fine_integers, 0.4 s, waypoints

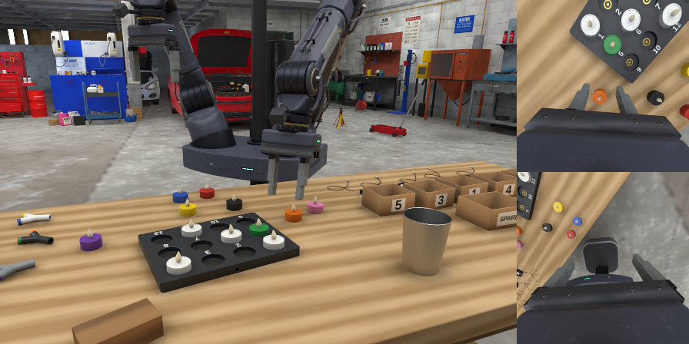R 441 -60 288, 0 0 -100, 0 -100 0, 110. L 524 325 72, 21 -1 -98, -6 -100 0, 50. Camera 1188 585 318, -87 -42 -28, -43 90 0
44075,-5990,28806,31408,0,-44,11000,52427,32547,7186,31209,-954,3281,4961

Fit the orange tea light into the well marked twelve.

44124,-6020,28767,31413,1,-18,11000,49405,33148,5983,30974,-1312,4346,4961
